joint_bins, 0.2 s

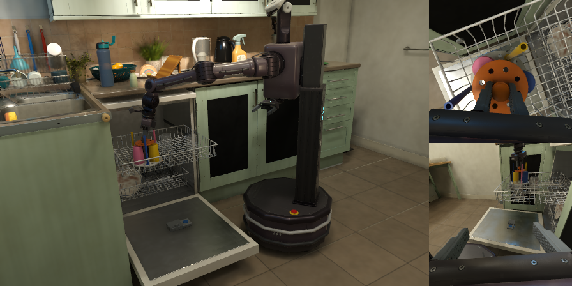R joints 56 106 -126 126 6 45 26, 224 -209 707, 33 90 -26, 94 -35 0, 110. L joints 88 38 -109 42 -63 5 124, 662 445 686, 23 12 -97, 44 -90 0, 26. Torso joints 543. Base. Camera -325 1782 1219, 38 -86 -33, -92 -39 -3

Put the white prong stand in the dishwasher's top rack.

128 128 128 128 128 128 128 255 123 126 128 124 132 128 127 36 128 128 128 128
